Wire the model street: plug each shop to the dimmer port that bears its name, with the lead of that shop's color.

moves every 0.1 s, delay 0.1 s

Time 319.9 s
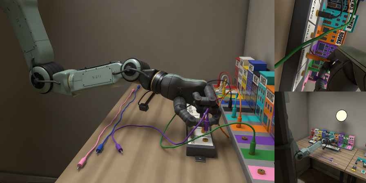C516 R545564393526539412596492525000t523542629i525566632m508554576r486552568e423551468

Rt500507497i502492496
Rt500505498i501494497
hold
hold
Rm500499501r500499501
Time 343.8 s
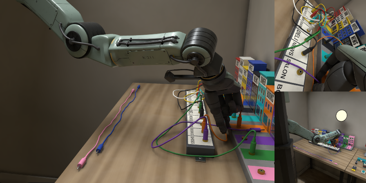C516 R563574416523596485555500583003t519540649i521572650m508553590r487549580e463516440

Rt500505500i501495500
Rt500505500i501495500
Rt500505500i501494500
Rt500505500i500495500
Rt500506500i501494499
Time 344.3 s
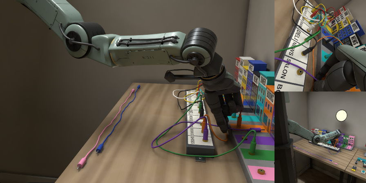C516 R563574416523596485555500583000t519546649i522566651m507553590r487549580e463516440

Rt500508499i501493498
Rt500507497m500500499
Rt501511496i502489497m501499497r500500497
Rt501516494i502484494m501499496r500500496
Ri502484494m500500496
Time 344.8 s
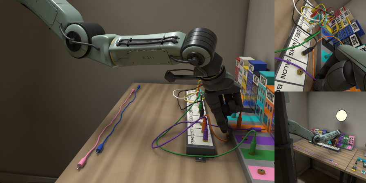C516 R563574416523596485555500583000t520547650i522564651m508552588r487549578e463516440

Rm500500496r500500497
Rm500500496r500500497
Rm500500496r500500497
Rm500500496r500501497
Rm500500496r500501497
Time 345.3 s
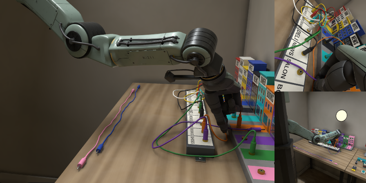C516 R563574416522596485555500583000t520548649i522562650m508552582r487549573e463516440

Rm500500496r500501497
R499498501r500501497
R497491501m500501498r500501497
R495483502m500501498r500501498
R491474502501503500500r500501499
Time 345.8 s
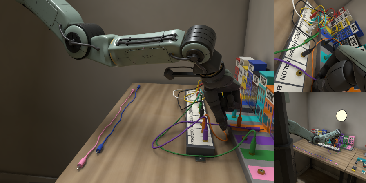C516 R562571416522596485555500583000t520548649i522562650m508553577r487551568e463517440

R486468502501505500500m500501499
R479468500500506500500
R472471497500507500500
R467474495501508500500
R461479493501510501500
